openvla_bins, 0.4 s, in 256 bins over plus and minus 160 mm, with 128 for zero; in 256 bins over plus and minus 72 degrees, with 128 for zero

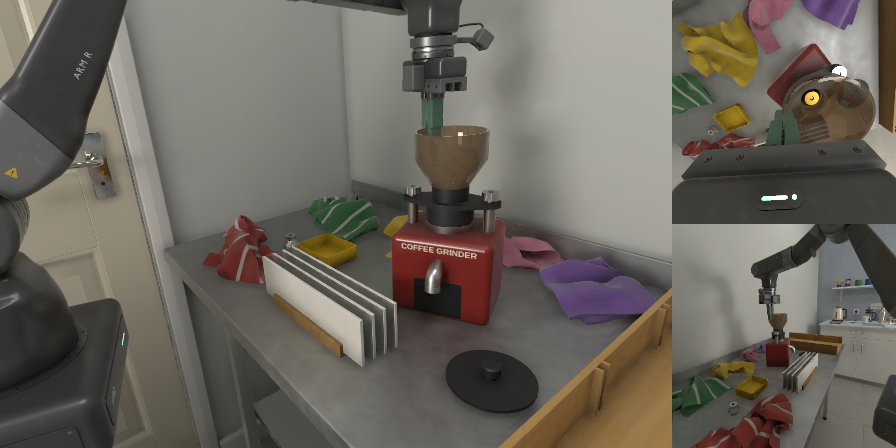R 158 -142 688, 7 93 35, 36 30 -88, 1. Base. Camera 396, -7 -93 -35

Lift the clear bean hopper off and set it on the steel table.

127 114 123 128 128 128 0 128 128 128
